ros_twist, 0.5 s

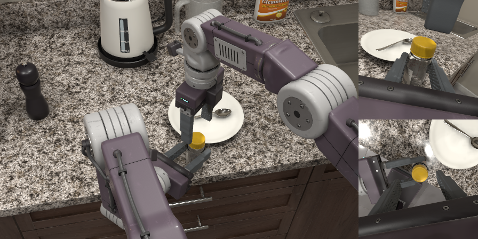R 527 50 149, 0 0 -100, 69 -72 0, 71. L 531 44 57, 63 -74 -24, -76 -65 0, 42. Camera -134 248 946, 64 -15 -75, -21 -98 2

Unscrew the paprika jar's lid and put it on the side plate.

right_twist: {linear: {x: 0.004, y: -0.005, z: -0.073}, angular: {x: 0.00, y: 0.00, z: 0.00}}
right_gripper: {position: 0.054}
left_twist: {linear: {x: 0.000, y: 0.000, z: 0.000}, angular: {x: 0.00, y: 0.00, z: 0.00}}
left_gripper: {position: 0.030}
